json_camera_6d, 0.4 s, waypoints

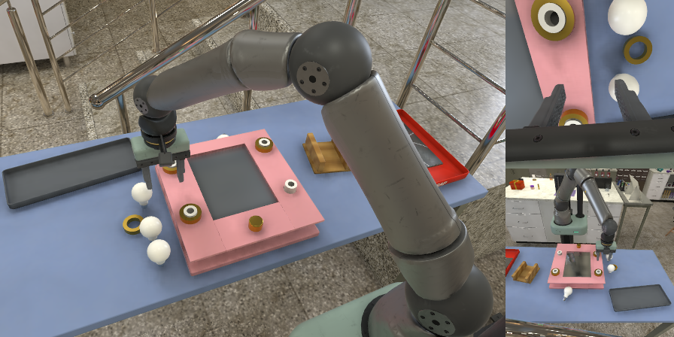R -197 24 875, -8 70 71, -92 22 -32, 60. Base. Camera 1626, 8 -70 -71
{"arm": {"position": [-0.197, 0.024, 0.875], "rotation": [0.379, 0.679, -0.628, -0.922, 0.219, -0.319], "gripper": 0.060}, "base": [0.000, 0.000, 0.000]}

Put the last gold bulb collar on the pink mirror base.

{"arm": {"position": [-0.264, 0.069, 0.849], "rotation": [0.380, 0.680, -0.627, -0.921, 0.218, -0.322], "gripper": 0.061}, "base": [0.000, 0.000, 0.000]}
